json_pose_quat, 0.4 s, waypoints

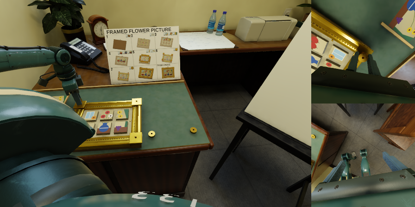R 373 -185 1047, 0 0 -100, 0 -100 0, 110. L 285 632 826, -1 0 -100, 45 89 -1, 26. Base. Head 37 43. Camera 95 50 1273, 58 44 -68, 61 -80 0
{"right": {"position": [0.373, -0.185, 1.047], "rotation": [0.000, -1.000, 0.000, 0.000], "gripper": 0.110}, "left": {"position": [0.285, 0.632, 0.826], "rotation": [0.003, -0.234, -0.972, 0.003], "gripper": 0.026}, "base": [0.000, 0.000, 0.000], "head": [0.650, 0.750]}

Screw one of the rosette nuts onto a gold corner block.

{"left": {"position": [0.284, 0.631, 0.823], "rotation": [0.006, -0.234, -0.972, 0.007], "gripper": 0.001}, "head": [0.648, 0.750]}
